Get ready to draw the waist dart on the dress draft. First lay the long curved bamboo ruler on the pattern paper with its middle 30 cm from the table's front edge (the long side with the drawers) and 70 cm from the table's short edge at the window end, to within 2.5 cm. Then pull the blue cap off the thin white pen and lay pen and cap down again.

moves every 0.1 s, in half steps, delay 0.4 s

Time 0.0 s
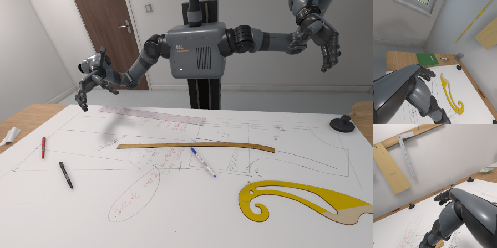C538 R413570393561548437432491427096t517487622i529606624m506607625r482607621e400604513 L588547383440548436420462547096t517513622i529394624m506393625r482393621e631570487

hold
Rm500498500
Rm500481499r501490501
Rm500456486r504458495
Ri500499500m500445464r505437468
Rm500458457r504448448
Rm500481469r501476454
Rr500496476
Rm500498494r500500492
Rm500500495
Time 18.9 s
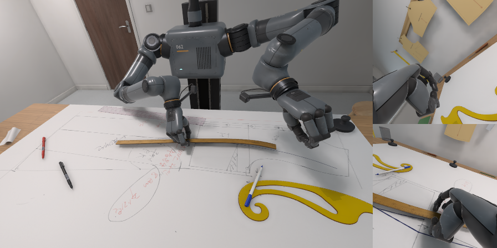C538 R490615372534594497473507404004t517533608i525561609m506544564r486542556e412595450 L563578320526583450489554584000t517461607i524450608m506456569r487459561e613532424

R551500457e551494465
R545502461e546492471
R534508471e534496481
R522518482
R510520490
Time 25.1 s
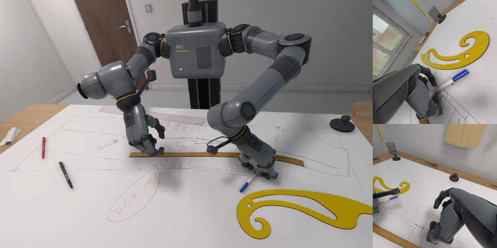C538 R474587341546588514490521403018t517522608i526571609m506543574r487540566e420576433 L543619335513598512417504556012t517474607i526434609m506456575r487460567e583551399

Li500505500
Li500505500
Lt500499500i500505500
Lt500498500i500505500
Lt500497500i500505500
Lt500496500i500505500
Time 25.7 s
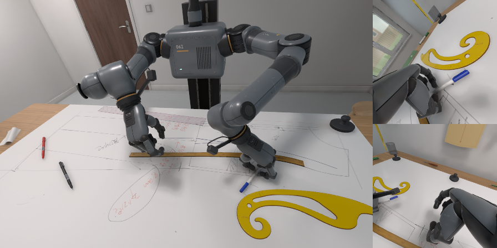C538 R474587341546588514490521403018t517522608i526571609m506543574r487540566e420576433 L543619335513599512417504556004t518469607i525440609m506456575r487460567e583551399

Lt500496500i500505499
Lt500496500i500506499
Lt500498499i500503498
L500500502t501495498i500505497m500500498r500500498
L500496500t501494497i500506496m500500497r500500497
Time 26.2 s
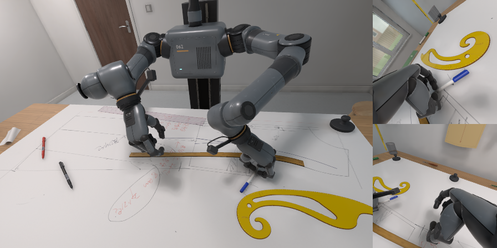C538 R474587341546588514490521403018t517522608i526571609m506543574r487540566e420576433 L543619335513599512417504556000t518466608i525446610m506456575r487460567e583551399

L500488500
L500476500t501493497i499507496m500500497r500500497
L500470500
L500464500t501493497i499508495m500500497r500499498
L500462500t502492496i499509494r500499498
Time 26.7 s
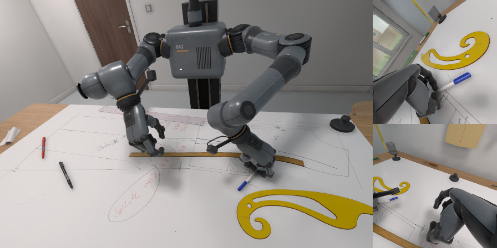C538 R474587341546588514490521403018t517522608i526571609m506543574r487540566e420576433 L543618335513598512417504556000t517465607i524447610m506456572r487460564e583550399

L500466500
L500474500t502491496i499510494m500500498r500500498
L500484500
Lt502490496i499511493m500499498r500499499
Lt503489495i499511492r500499499
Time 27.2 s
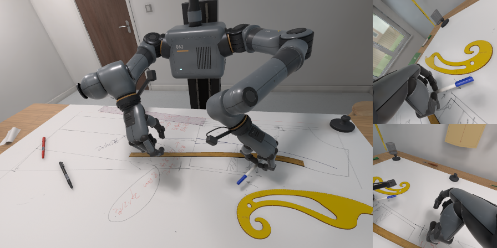C538 R474587341546588514490521403018t517522608i526571609m506543574r487540566e420576433 L543609335512599512417504556000t516464607i524448610m506456569r487459561e584547400

hold
L498500502t503488494i499512491m500500499r500500499
R502504500500504502500 L490498502498506500500
R506510500500512504500 L480496500494512500500t503487493i499513490m500500498r500500498
R510516502500518506500 L468494501490520500500
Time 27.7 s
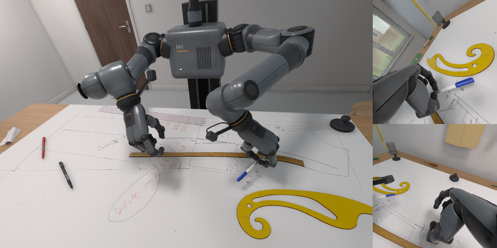C538 R474587341546588514490521403018t517522608i526571609m506543574r487540566e420576433 L543607335513599512417504556000t516464607i524448610m506455566r487458559e584545400

R512518502500522508500e506508500 L460492501488524500500
R512520502500524510500 L454490501486528500500
R512518502500522510500 L452490501486530500500
R510516502500520508500 L452490501486530498500
R508514500500516506500 L450490501484530500500
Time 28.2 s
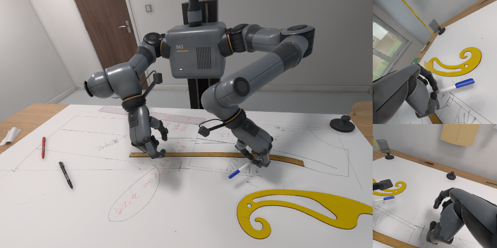C538 R475591341543590509478521405018t517522608i526571609m506543574r487540566e420577433 L537606335514599504426508566000t515463607i524448610m506455564r487458557e584544400

R506510500500512504500 L450490501484530500500
R504506502502508504500 L450490501486530500500
L450490501486532500500
R502502500 L452490501484532500500
L454492501484530500500
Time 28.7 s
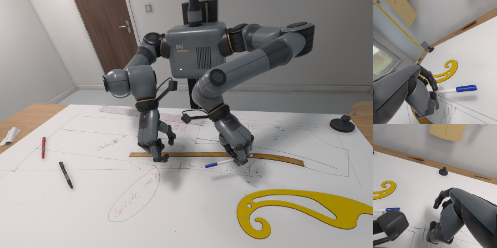C538 R478595341539592503461519410018t517522608i526571609m506543574r487540566e422577433 L525603335513598488445517581000t515463607i524448609m506455564r487458557e583543400

R500500500 L456492501486528500500
L460492501488526500500t506487494i499513490m500500499r500499500
L464494501490522500500
L472496500492518500500
L478496500492514500500
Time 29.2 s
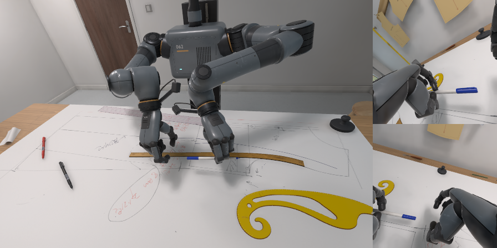C538 R478596341538593503459519411018t517522608i526571609m506543574r487540566e422577432 L510600335507595470472531591000t515463607i524448609m506455564r487458557e583541400

L482496500494512500500
L486496500496508502500
L494498500498504502500
hold
hold
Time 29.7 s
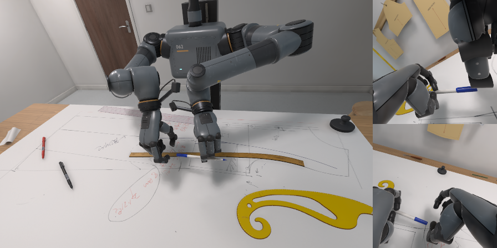C538 R478595341538593503459519411018t517522608i526571609m506543574r487540566e422577432 L503599334502593462486538592000t515463607i524448609m506455563r486457557e582541400

hold
R502504502504504496500t500501500i500499500
R502508504510508492500t501504499i500496498m500500499
R504514506516512488500t500502500i500497500m500500501
R506516508518514486500t500502499i500497499m500501500
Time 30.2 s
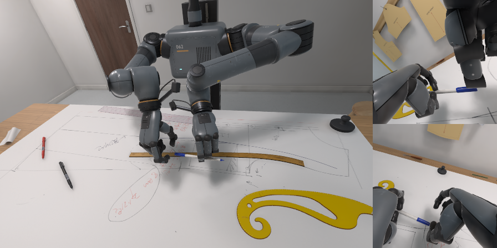C538 R478595341538593503459519411018t517522608i526571609m506543574r487540566e422577432 L502599334500592461488539591000t515463607i524448609m506455563r486457557e582541400

R506516508518516486500t500507498i499494498m500500498r500500498
R504516506518514488500t500499500i500499500m500501500r500500501
R506514506516510488500t500503499i499496499m500500499r500500499
R508514504512508492500t500498501i500503501m500500502r500500501
R512514504506506496500i500502501
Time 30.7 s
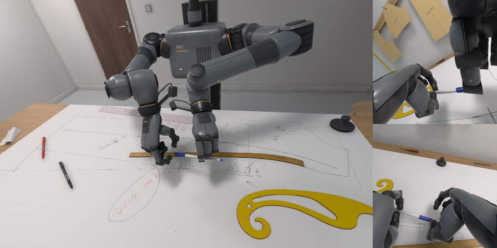C538 R480599343548587510452536420012t518526607i526566608m506544574r487541566e425578432 L502599334500592461488539591000t515463607i524448609m506455563r486457557e582541400

R514512502
R510508502
Re506508500
R500500500
hold
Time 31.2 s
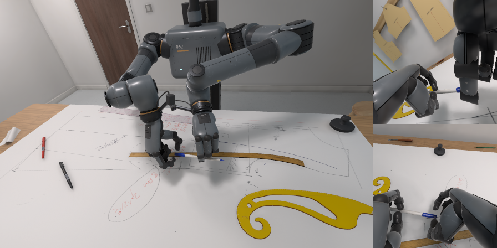C538 R482603344555582514450546426012t518527607i526566609m506544575r487540566e427579431 L502599334500592461488539591000t515463607i524448609m506455563r486457557e582541400

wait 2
Rt500504500i500495500
hold
Rt500504500i500495500 Lt507487494i499514490
Ri500495500
Rt500502500i500495500
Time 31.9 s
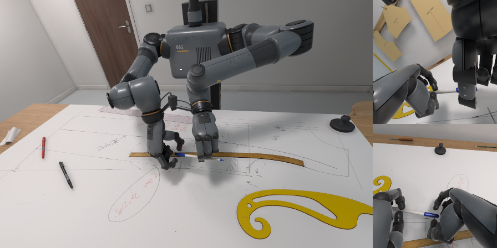C538 R483603344555583514450546426012t518526607i526566609m506544575r487540566e428580431 L502599334500592461488539591000t515463607i524448609m506455563r486457557e582541400

Ri500495500
Rt500502500i500495500
Rt500503500i500495500
Rt500504500i500501500
Rt499500500i500499499
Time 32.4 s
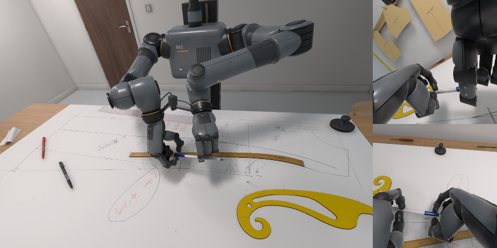C538 R483603344555583514450546426004t518531607i525559609m506544575r487540566e428580431 L502599334500592461488539591000t515463607i524448610m506455563r486457557e582541400

Rt500504498i499494496m500500498r500500499
Rt501508495i499488493m500500497r500500497
Rt502513494i499487492
Rm500500497r500500497
Ri499488493m500500497r500500497
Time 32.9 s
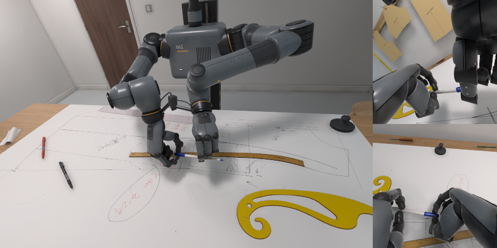C538 R483603344555583514450546426000t517534608i525556609m506544575r487540566e428580431 L502599334500592461488539591000t515463607i524448610m506455563r486457557e582541400

Rt503512494m500500497
Rm500500497r500500497
Rm500500497
Rm500500497r500501497
R498500502
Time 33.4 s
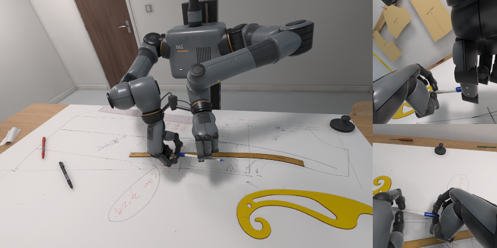C538 R483603344555583514450546426000t516535607i524553608m506544571r487541562e428580431 L502599334500592461488539591000t515463607i524448610m506455563r486457557e582541400

R494500502m500500497r500501498
R490500504
R484502506
R476504508m500501499r500501499
R472504510
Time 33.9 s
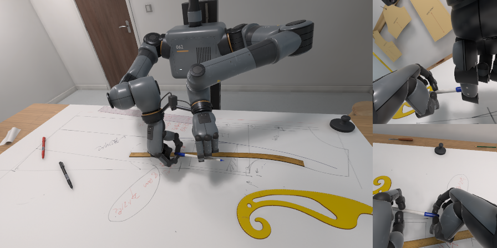C538 R483603344555583514450546426000t517535607i524553608m506544566r487541558e428580431 L502599334500592461488539591000t515463607i524448610m506455563r486457557e582541400

R472504512
R472504510
R480502508
hold
hold
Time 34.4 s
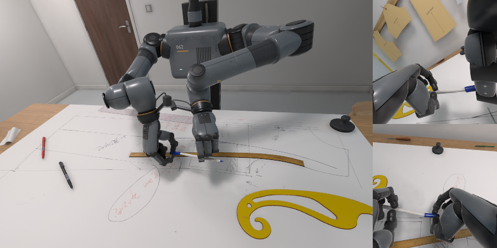C538 R479604346555583514450545426000t516535606i524552608m506545564r486543557e424581433 L502599334500592461488539591000t516463607i524448610m506455563r486457557e582541400

hold
hold
R500502500496496502500 L500504500502506498500
R498506500492494504500 L502508502506512496500
R498510500490490506500 L504514502512518496500t507487493i499514489
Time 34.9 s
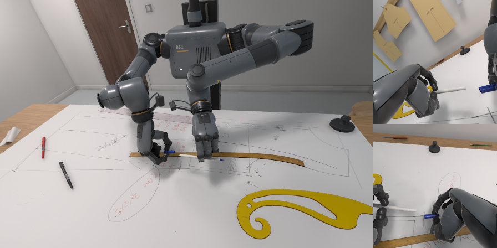C538 R474604347555583514450546426000t515536606i524552608m506545564r486543557e421582435 L502599334500592461488539591000t516463607i524448610m506455563r486457557e582541400

R500512500486486508500t505512495 L506518504516524496500
R500512500482484510500 L508520504518526496500
R500514500482484512500 L506522504518528494500
R500516500480484512500e490518516 L504522504518530494500
R498516500480482510500 L506522504520530494500
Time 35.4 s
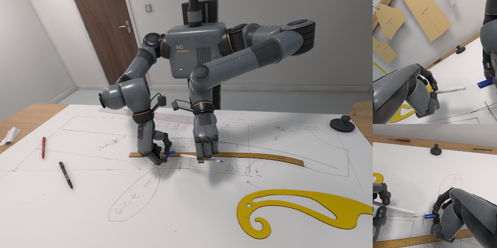C538 R474605347552585512452541422000t515536606i524552608m506545564r486543557e420583436 L502601335500594465497535594000t516463607i524448610m506455563r486457557e584541401

R498514500482484510500 L506522504520528496500
R500514502484486510500 L506522504518528496500
R500518502486488508500 L506522502514524496500
R500522502490490506500 L504522502512520496500
R498528500t506512494 L500530502510514498500
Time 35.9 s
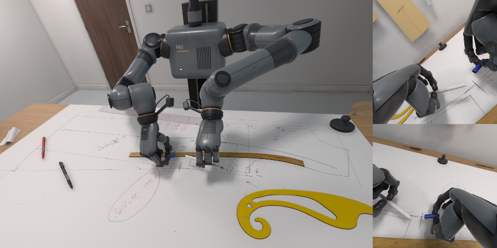C538 R474610347541591505462521410000t515536606i524552608m506545564r486543557e417587440 L504607336499598482524518595000t517464607i524448610m506455563r486457557e590542403

R500530500498498500500 L500536502
R500526500 L500532502
R500518500 L500522502500502500500t505488494i499513490
L500510500t505490496i499511492r500500499
Lt504493497i499509494
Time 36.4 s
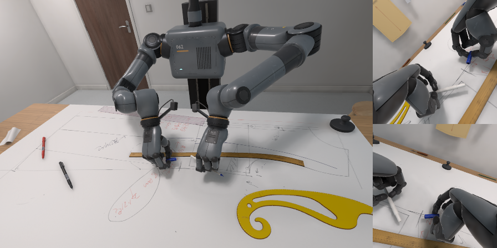C538 R473616347534594499470509405000t516536606i524552608m506545564r486543557e415590444 L505614337501600495544504590000t517464607i524448610m506455563r486457557e591546403

hold
Lt503494497i499507495
R500500500t504509496i499491494 Lt502495498i499506496r500500501
Rt502503499i500497498 Lt501498500i500502499r500500501
Rt500499500i500501500 Lt500501500i500499500r500500499
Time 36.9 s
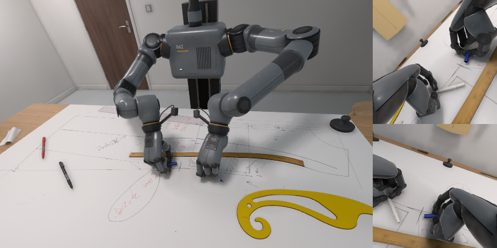C538 R473619347534594498471509405000t516535606i524553608m506545564r486543557e415591444 L505619337501600495545504589000t517464607i524448610m506455563r486457556e590547403

Rt500499500i500501500 Lt500501500r500500499
Rt500498500i500501500 Lt500502500i500498500
Rt500498500i500502500 Lt500503500i500497500
Rt501494500i501507500m500500502r500499502 Lt500506501i501492500m500500502r500501502
Rt501491500i501514499m500499505r500499505 Lt500511501i501487500m500500506r500502506
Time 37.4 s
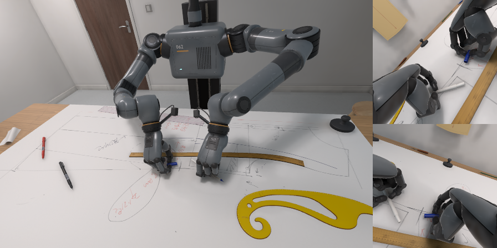C538 R473619347534594498471509405000t516534607i525554609m506545564r486543557e415591444 L505618337501600495544504589000t517465608i524448610m506455563r486457556e590547403

Rt501492502i501511500m500498507r500498506 Lt500508499i501489499m500502507r500502508
Rt501497501i501506500m500499507r500498506 Lt500505499m500501507r500502506
Ri500501500m500500506r500499505 Lm500500506r500501505
Lt500499500
R500498500t500501500r500500502 L500498500r500500502
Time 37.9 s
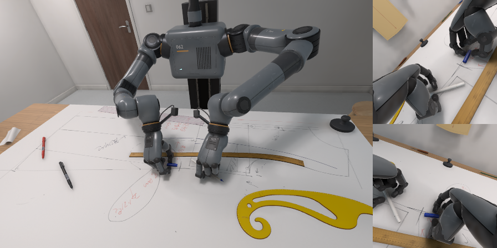C538 R473620347534594498471509405009t517528607i525562609m506545566r487542559e415591444 L505619337501600495544504589007t517471608i525439610m506456566r487458558e590547403

R500482500m500500501 L500484500m500500501r500500501
R500464502r500500501e500492494 L502464500
R496442508e496486494 L506444506
R490430518e486480496 L512432512
R475428534e470480508 L528428524
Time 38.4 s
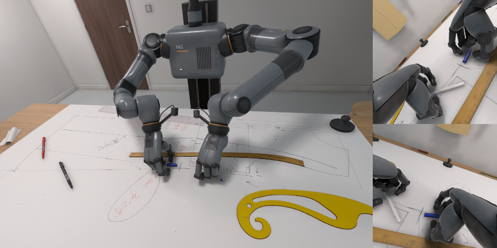C538 R473619347534594498471509405014t518525608i526567609m506544574r487540566e415591444 L505619337501600495545504589014t517475607i526433609m506456574r487460566e590547403

R465434551e460486523 L545432535
R461442557e458488529 L549440539
R463452555e462490529 L547450537
R469460545 L541460531
R475468536 L532468525
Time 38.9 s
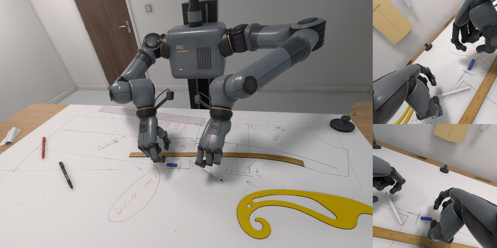C538 R471605351534594498471509405013t517526608i526567609m506544575r487540567e411587444 L508604340501600495545505589013t517475607i526433609m506456575r487460566e596541406

R478476528 L526476520
R484482520 L518482516
R492488510 L510488508
hold
hold
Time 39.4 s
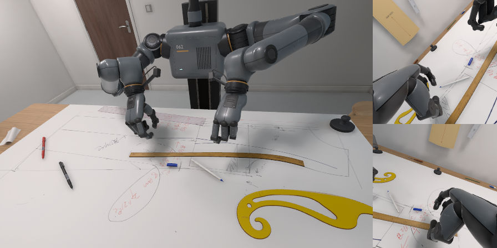C538 R461591365534594498471509405013t517526608i526567609m506544575r487540567e401584453 L520591349501600494545505589013t517475607i526433609m506456575r487460566e609534418

R500502500
hold
hold
hold
hold
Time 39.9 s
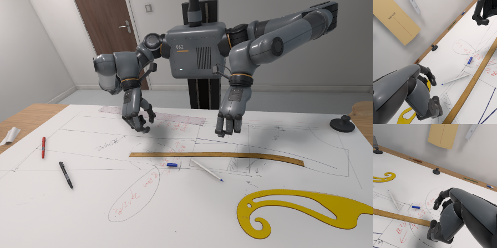C538 R460589366534594498471509405013t517526608i526567609m506544575r487540567e400583453 L522589351501600495545504589013t517475607i526433609m506456575r487460566e610534420

hold
hold
hold
hold
hold
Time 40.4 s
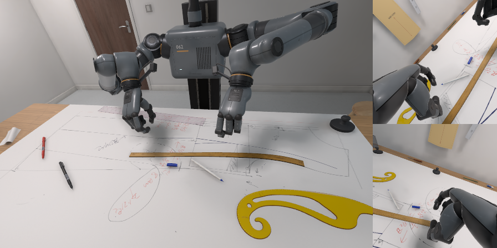C538 R460590367534594498471509405013t517526608i526567609m506544575r487540567e400583453 L522589351501600495545504589013t517475607i526433609m506456575r487460566e610534420

hold
hold
hold
hold
hold
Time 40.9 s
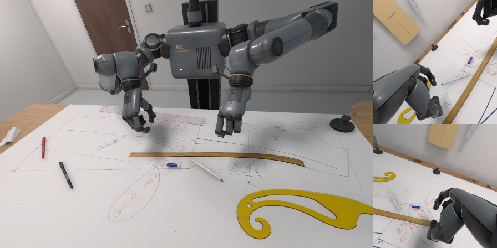C538 R460590367534594498471509405013t517526608i526567609m506544575r487540567e400583453 L522589351501600495545504589013t517475607i526433609m506456575r487460566e610534420

done
